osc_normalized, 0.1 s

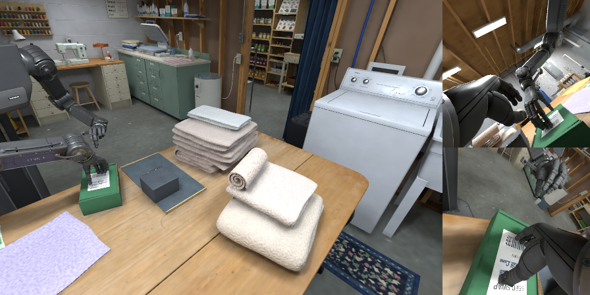R 429 55 86, 6 -12 -99, -43 90 -13, 70, tips 13 -2 104, 18 80 106, 3 80 105, -10 82 102, -23 81 89. L 336 167 159, 62 -61 -50, -35 35 -87, 17, tips 13 -24 105, 19 -54 105, 5 -54 105, -9 -34 55, -18 -32 50. Base. Camera 1141 -419 654, -29 81 -51, 93 36 3

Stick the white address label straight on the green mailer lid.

[0.000, 0.000, 0.014, 0.000, 0.000, 0.000, -0.76, 0.000, 0.000, 0.000, 0.000, 0.000, 0.000, 0.000, 0.000, 0.000, 0.000, 0.000, 0.000, 0.000, 0.000, 0.000, 0.000, 0.000, 0.000, 0.000, 0.000, 0.000, 0.57, 0.000, 0.000, 0.000, 0.000, 0.000, 0.000, 0.000, 0.000, 0.000, 0.000, 0.000, 0.000, 0.000, 0.000, 0.000, 0.000, 0.000, 0.000]
